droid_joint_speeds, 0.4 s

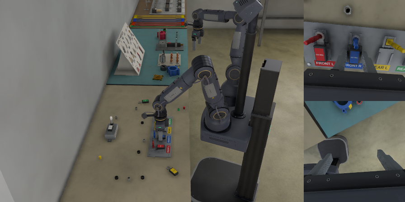R joints -12 3 -27 89 -18 83 -14, 377 -389 246, 0 0 -100, 0 -100 0, 110. L joints 30 11 1 121 -27 41 12, 320 376 32, 0 0 -100, 35 -94 0, 36. Torso joints 498. Base. Camera -231 1576 1177, 37 -74 -57, -90 -43 -3

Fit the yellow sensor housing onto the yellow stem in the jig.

[0.00, 0.00, 0.00, 0.00, 0.00, 0.00, 0.00, 0.00, -0.02, -0.14, 0.03, -0.05, 0.08, 0.18, -0.09, 0.62, 0.000, 0.000, 0.000, 0.000]
